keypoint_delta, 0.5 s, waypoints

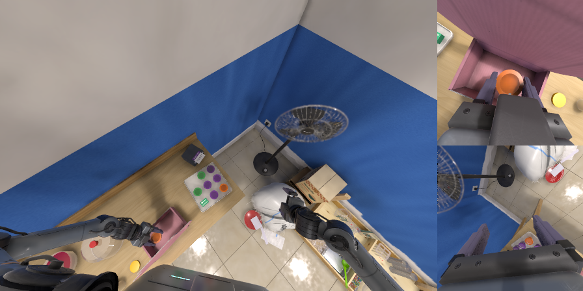R 313 739 45, 7 91 42, -16 42 -89, 94. L -333 914 -131, 46 85 -27, -51 0 -86, 54. Base. Head 10 66. Camera 1045, 0 91 41, 100 0 0

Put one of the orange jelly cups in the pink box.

R500500500501499500499499500 L488507476472499489493499462 B500500500 E500500
